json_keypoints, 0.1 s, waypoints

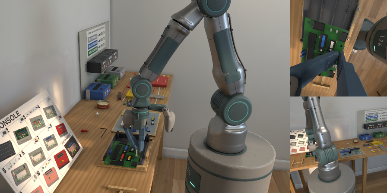R 389 -9 85, 0 1 -100, -93 36 0, 3. Base. Camera 590 947 660, -21 -91 -35, -98 21 4
{"arm": {"points": [388.9, -10.7, 204.6, 399.7, -13.3, 84.5, 378.2, -5.1, 84.6]}, "base": [0.0, 0.0, 0.000]}

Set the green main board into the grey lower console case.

{"arm": {"points": [365.2, -97.1, 201.6, 375.0, -100.6, 81.7, 356.3, -93.5, 81.6]}, "base": [0.3, 0.7, 0.000]}
